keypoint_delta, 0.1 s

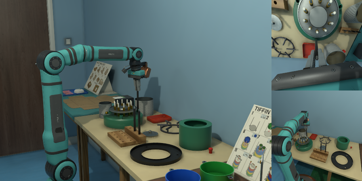R 6 396 2025, 7 100 7, -70 0 72, 11. Camera 614, 0 20 98, 100 2 0

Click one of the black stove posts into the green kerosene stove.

R500506500493500508508500492
